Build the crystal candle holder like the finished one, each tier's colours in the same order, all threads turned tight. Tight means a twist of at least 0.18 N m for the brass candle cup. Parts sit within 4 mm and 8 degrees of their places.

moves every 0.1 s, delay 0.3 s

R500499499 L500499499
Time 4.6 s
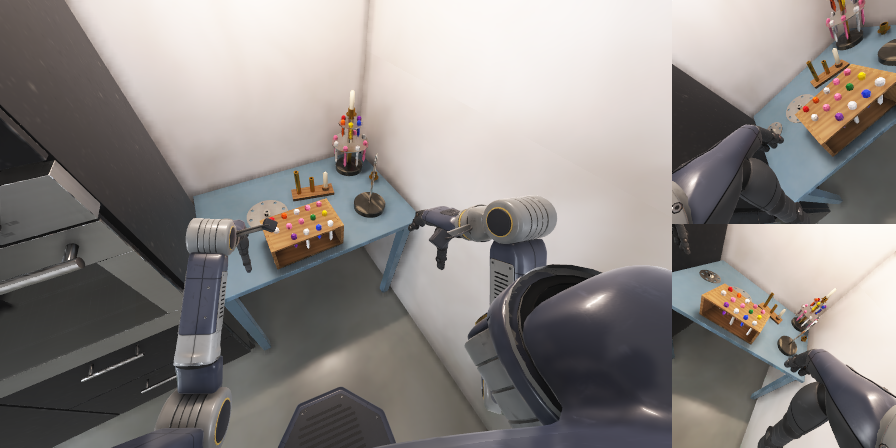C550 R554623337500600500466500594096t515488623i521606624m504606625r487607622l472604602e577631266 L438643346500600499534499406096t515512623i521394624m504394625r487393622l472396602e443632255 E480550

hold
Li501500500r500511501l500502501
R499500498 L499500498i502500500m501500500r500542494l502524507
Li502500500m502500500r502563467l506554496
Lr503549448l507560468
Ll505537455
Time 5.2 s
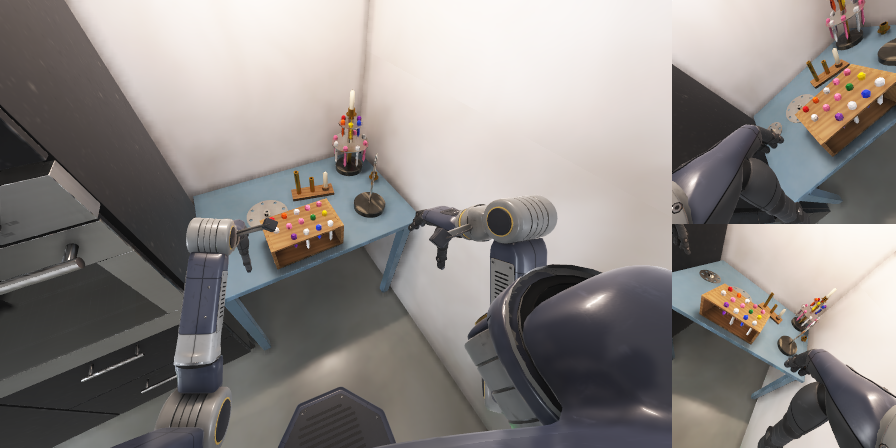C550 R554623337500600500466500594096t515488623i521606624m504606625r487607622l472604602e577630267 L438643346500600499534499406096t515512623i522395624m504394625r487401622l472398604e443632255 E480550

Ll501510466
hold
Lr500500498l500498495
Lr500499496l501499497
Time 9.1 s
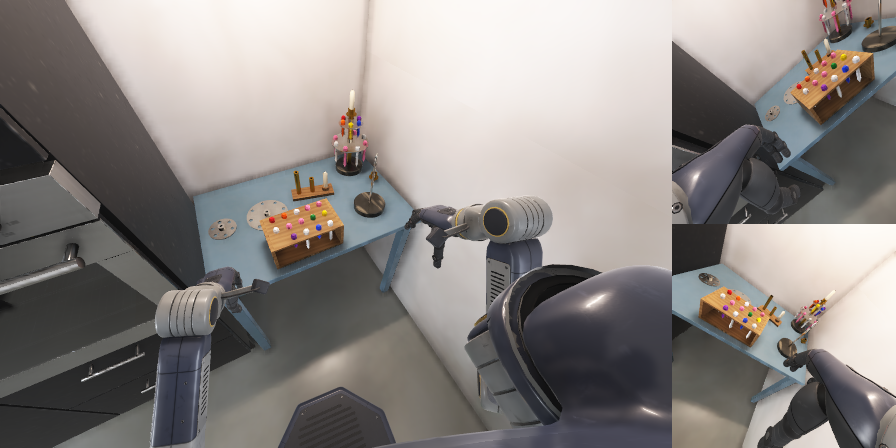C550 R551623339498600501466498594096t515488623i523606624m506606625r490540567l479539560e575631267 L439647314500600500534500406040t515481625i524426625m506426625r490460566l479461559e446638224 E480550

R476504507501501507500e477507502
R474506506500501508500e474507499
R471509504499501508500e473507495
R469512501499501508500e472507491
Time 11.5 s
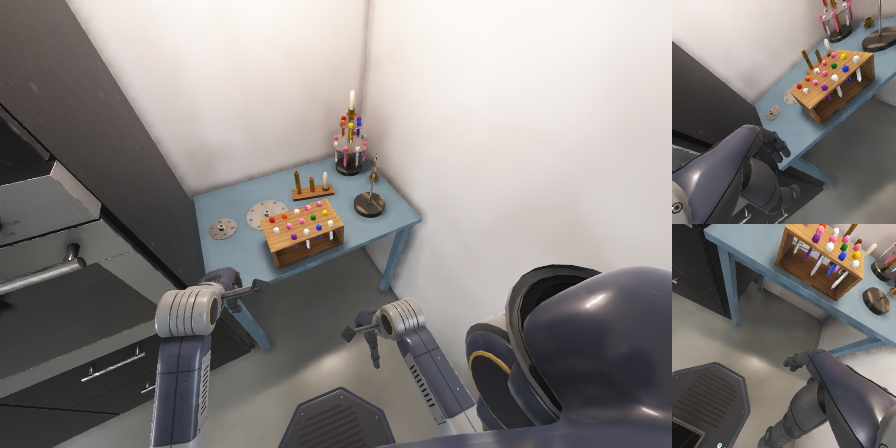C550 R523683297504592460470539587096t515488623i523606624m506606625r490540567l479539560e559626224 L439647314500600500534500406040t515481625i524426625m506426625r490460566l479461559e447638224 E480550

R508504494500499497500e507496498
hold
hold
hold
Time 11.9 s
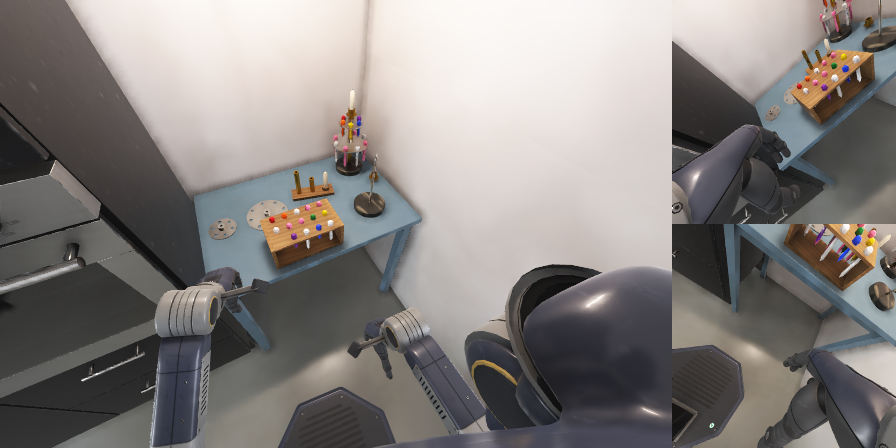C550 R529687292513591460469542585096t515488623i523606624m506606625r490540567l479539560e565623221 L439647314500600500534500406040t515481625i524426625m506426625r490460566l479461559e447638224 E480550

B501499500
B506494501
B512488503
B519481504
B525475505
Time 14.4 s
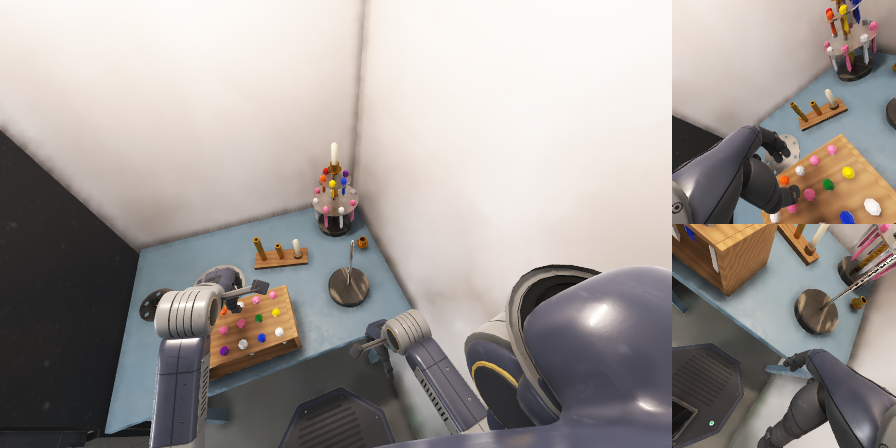C550 R530687291513590460470543585096t515488623i523606624m506606625r490540567l479539560e565622219 L439647314500600500534500406040t515481625i524426625m506426625r490460566l479461559e446638222 E480550

hold
R500503499e499504501 L500503499e500503501
R500510501e500511501 L500510501e500510501
R500515501e500516501 L501516501e500516501
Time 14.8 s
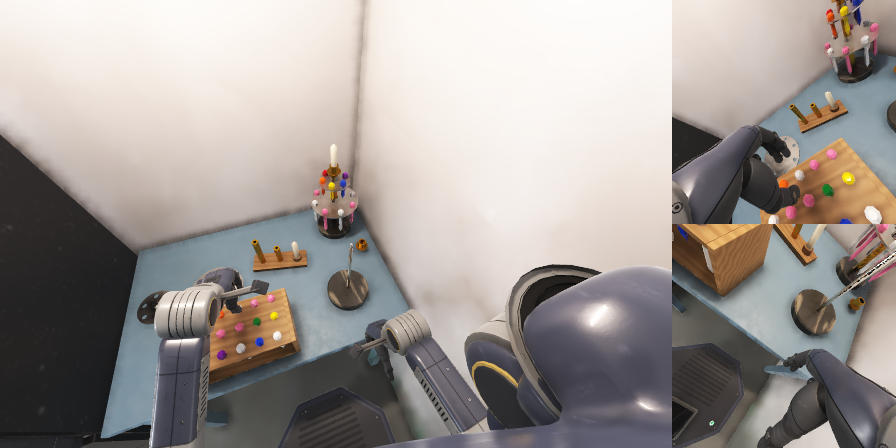C550 R530687291514591460470542585096t515488623i523606624m506606625r490540567l479539560e566622221 L439647314500600500534500406040t515481625i524426625m506426625r490460566l479461559e447638224 E480550

R500515500e500516500 L501515500e500516501
R500509499e500510500 L500508499e500510501
hold
hold
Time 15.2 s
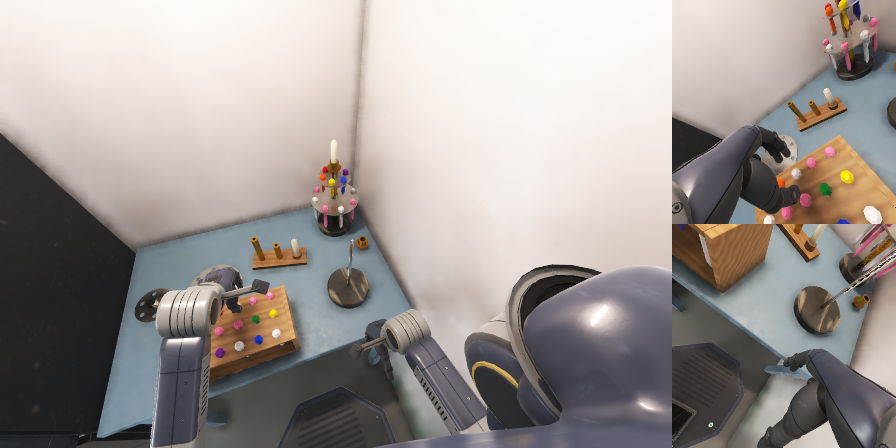C550 R530687292514591460470543585096t515488623i523606624m506606625r490540567l479539560e566621221 L439647314500600500534500406040t515481625i524426625m506426625r490460566l479461559e447637224 E480550

hold
hold
E503501
L500500499 E520509
E547522
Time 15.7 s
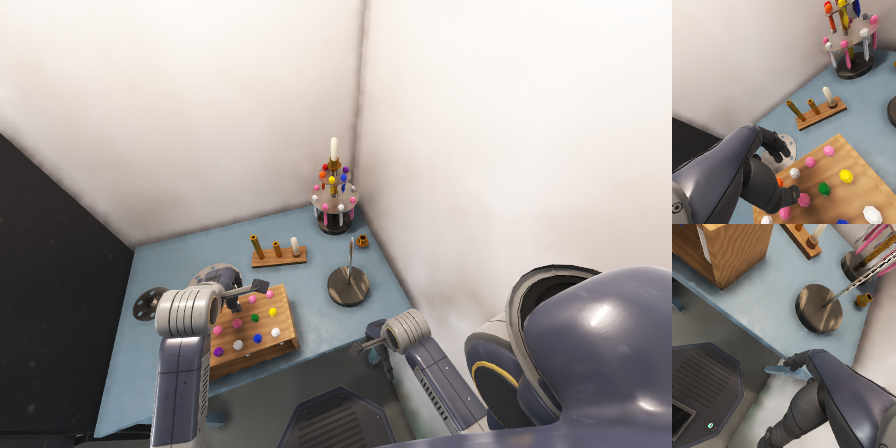C550 R530687292514591460470542585096t515488623i523606624m506606625r490540567l479539560e566622221 L439647314500600500534500406040t515481625i524426625m506426625r490460566l479461559e447638224 E480550

E569532
E572534
E553525
hold
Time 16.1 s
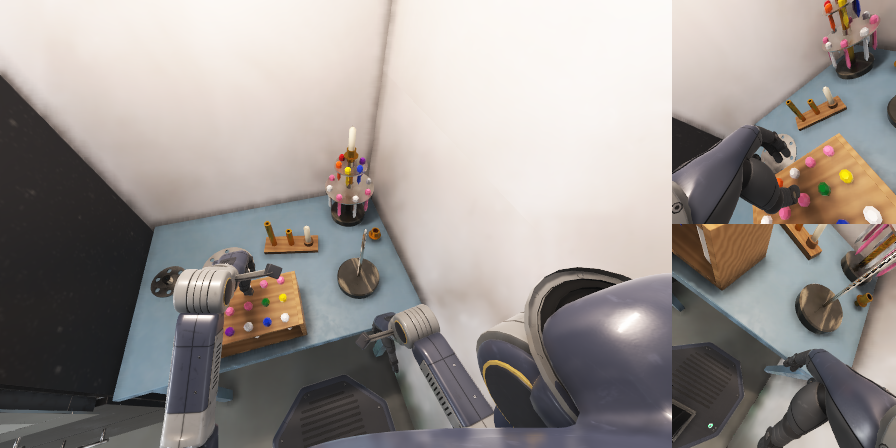C553 R536686288509591459480542588096t515488623i523606624m506606625r490540567l479539560e564621214 L449646321500600500523500403040t515481625i524426625m506426625r490460566l479461559e446637231 E487553

hold
hold
hold
hold
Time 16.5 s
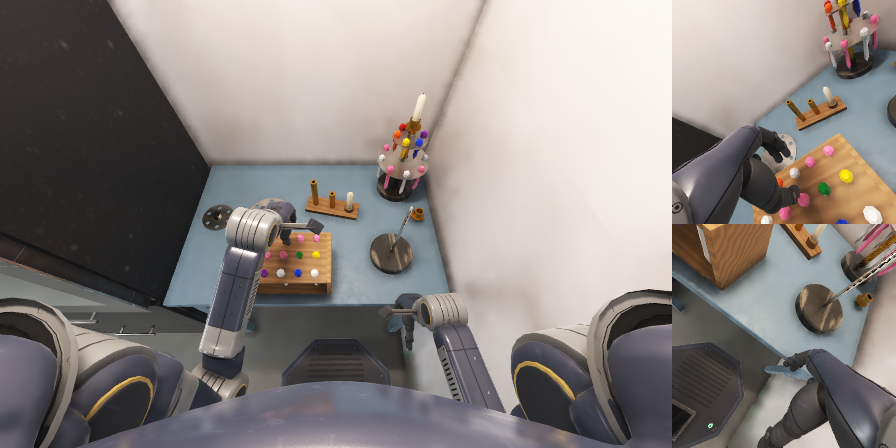C559 R548685280500591458499542591096t515488623i523606624m506606625r490540567l479539560e559620202 L469644332500600500501500400040t515481625i524426625m506426625r490460566l479461559e447635244 E500559

hold
R502488505501501500500t500502501i500496501m500498500
R505475513t500510501i500486501m500489500
R507465524503502499500t500511501i500486501m500488500
R510459533504503499500t500513501i501489500m500488500
R513458540505504499500t500512500i501489500m500488500
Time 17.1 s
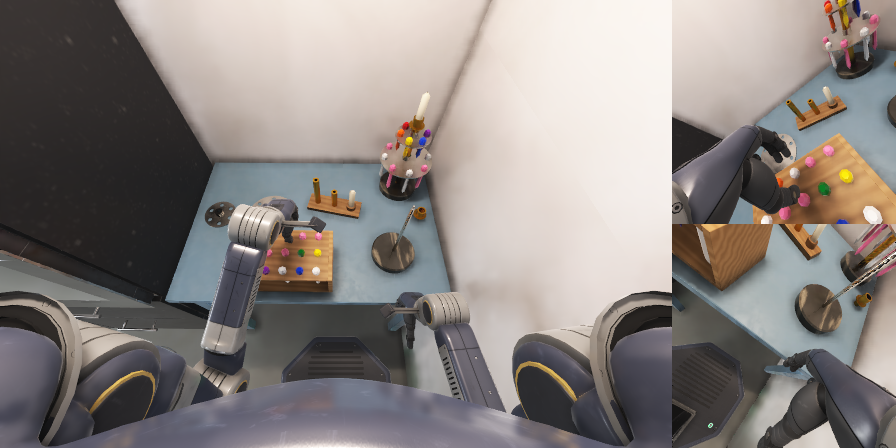C559 R548683281499591458501542591096t515488623i523604625m506606625r490540567l479539560e558620202 L470644332500600500501500400040t515481625i524426625m506426625r490460566l479461559e447635244 E500559

R514462545505504499500t500512500i500489500m500488500
R515468548506504499500t500511500i500489500m500488500
R516474551507505499500t500510500i500495500m500494500
R517480553507506499500t500503500i500496500m500495500
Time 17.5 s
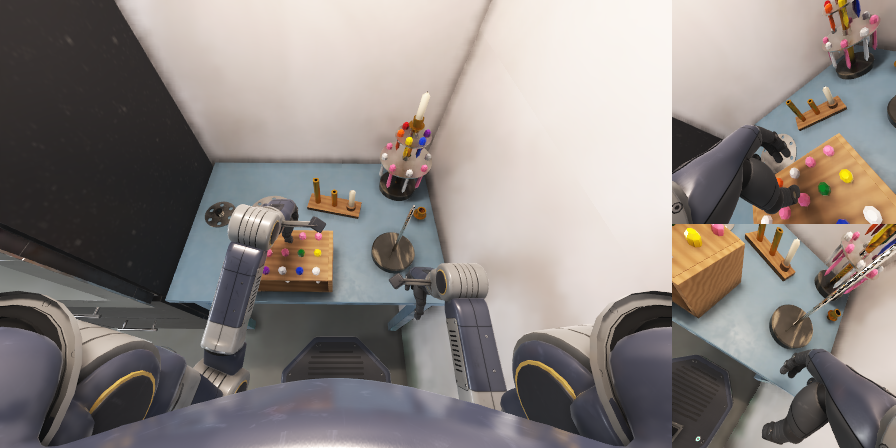C559 R553666295499593463505537593070t515504625i524587626m506590625r490540567l479539560e556628215 L470644332500600500501500400040t515481625i524426625m506426625r490460566l479461559e447635244 E500559

R518485555507506498500t500503500m500496500
R518491556508506498500i500497500m500498500
R518497556508506498500t500511499i499494499m500495499r500500498l500501498
R518503556508505498500t500502500i500501500m500499500r500500499l500501500
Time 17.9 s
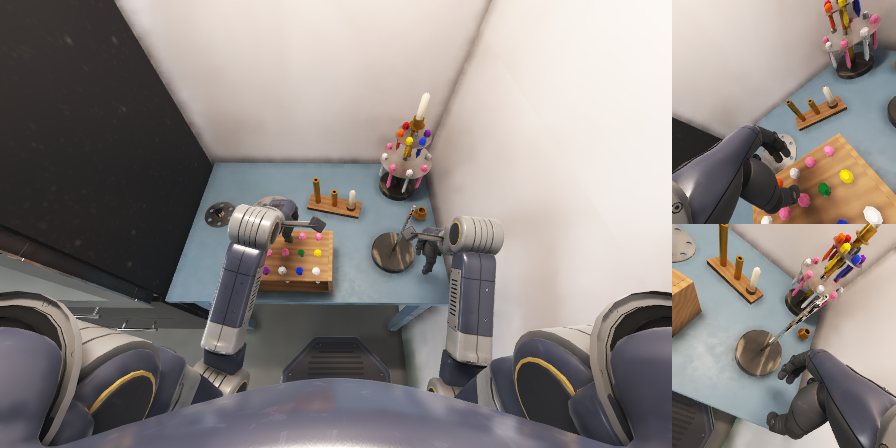C559 R559655318497596472513528595047t515516625i524577626m506579625r490540567l479539560e552635240 L470644332500600500501500400040t515481625i524426625m506426625r490460566l479461559e447635244 E500559

R518509555509505498500t500499500i500502500
R517516554508506498500r500500501l500500501
R516522552508506498500i500501500
R515530549508505499500
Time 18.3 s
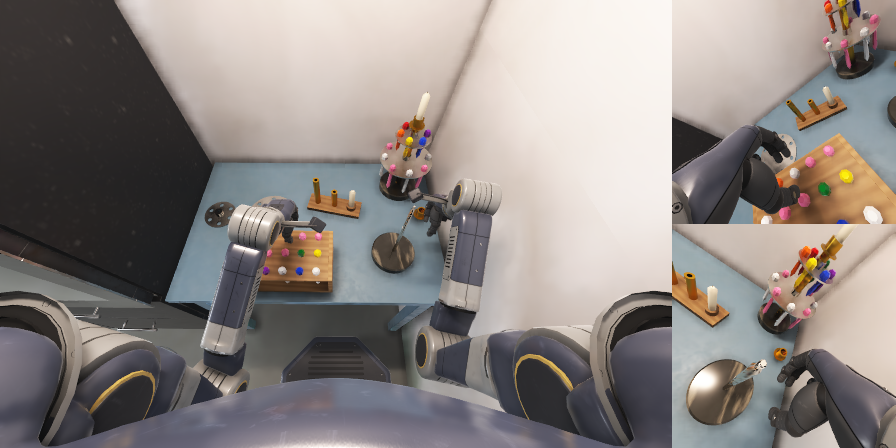C559 R567653343498598483521517596037t515522624i523573625m506574625r490540565l479539559e551634260 L470644332500600500501500400040t515481625i524426625m506426625r490460566l479461559e447635244 E500559

R513537543507504499500
R510542532505503499500
R507544521505503499500
R503537510
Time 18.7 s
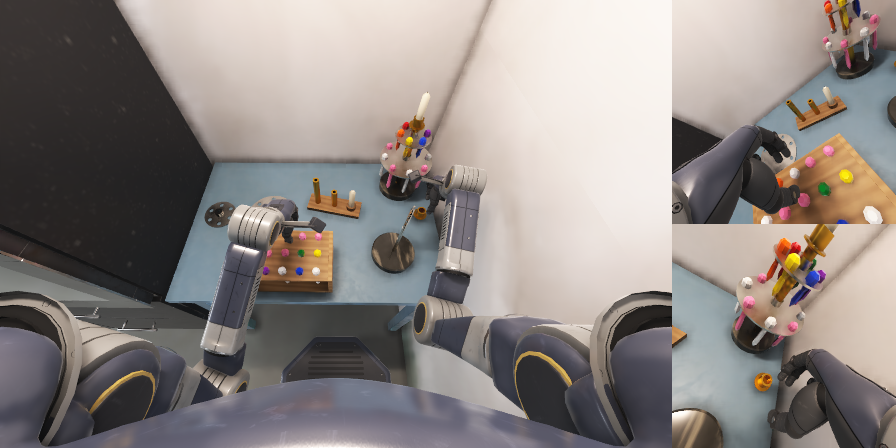C559 R575662367498600493529507595042t515518624i524576626m506575625r490540566l479540560e552630272 L470644332500600500501500400040t515481625i524426625m506426625r490460566l479461559e447635244 E500559

R500526503502501499500
R500513499
R499504498
hold
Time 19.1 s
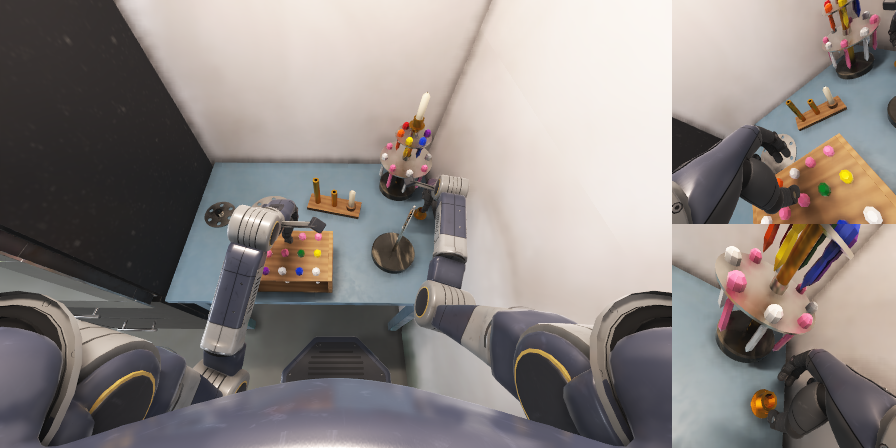C559 R578680378499600499533502594042t515518624i524576626m506575625r490540566l479539560e553628278 L470644331500600500501500400040t515481625i524426625m506426625r490460566l479461559e447635243 E500559

R499500498501500500500
hold
hold
hold
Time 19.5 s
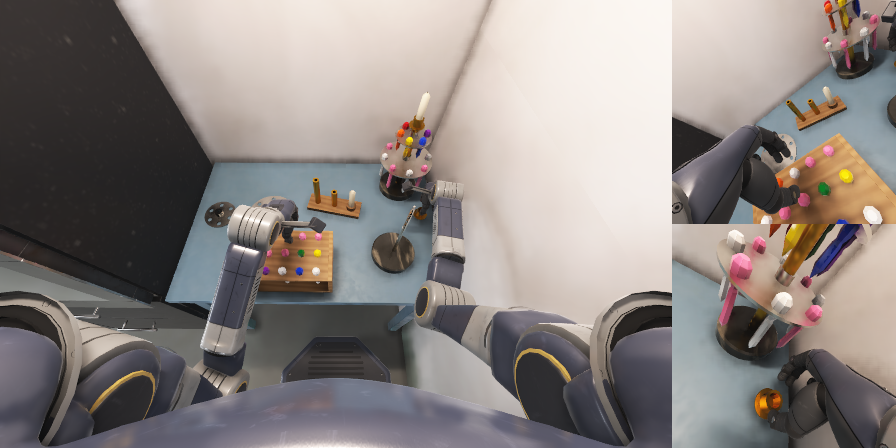C559 R578683378500600499533501594042t515518624i524576626m506575625r490540566l479539560e553628278 L470644331500600500501500400040t515481625i524426625m506426625r490460566l479461559e447635244 E500559

hold
hold
R500499500
R501498500
R501498499
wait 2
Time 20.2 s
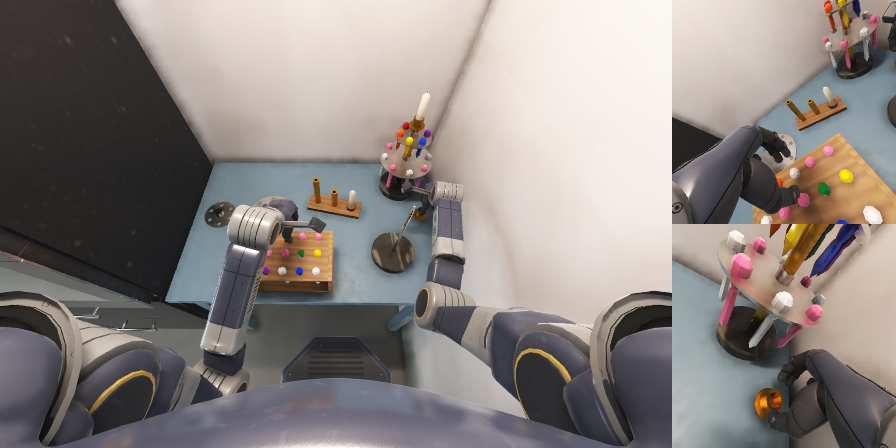C559 R578683378500600500533500594042t515518624i524576626m506575625r490540566l479539560e553628277 L470644331500600500501500400040t515481625i524426625m506426625r490460566l479461559e447635244 E500559

R500508498
R500515496
R501516497
R500512498
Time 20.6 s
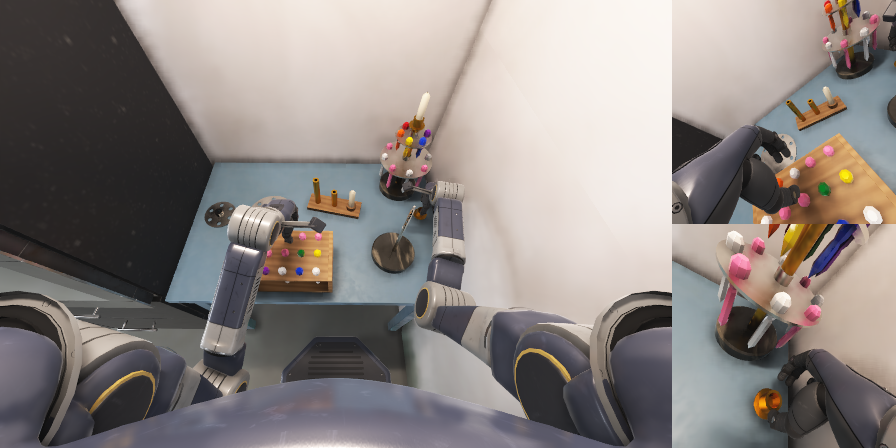C559 R578683378500600500533500594042t515518624i524576626m506575625r490540566l479539560e553628277 L470644331500600500501500400040t515481625i524426625m506426625r490460566l479461559e447635244 E500559

R500506499
hold
hold
hold
